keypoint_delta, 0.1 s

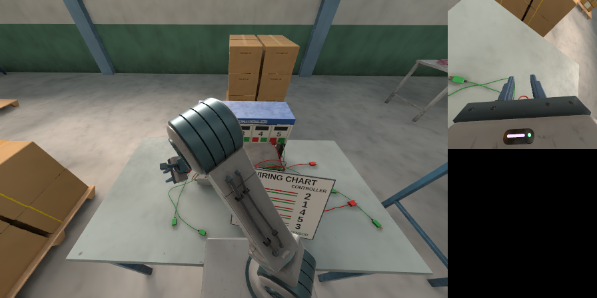R -268 590 413, -69 71 13, -34 -48 81, 34. Base. Camera 766, 0 70 71, 100 0 0

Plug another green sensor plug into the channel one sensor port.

R483511490529512455500518440 B500500500
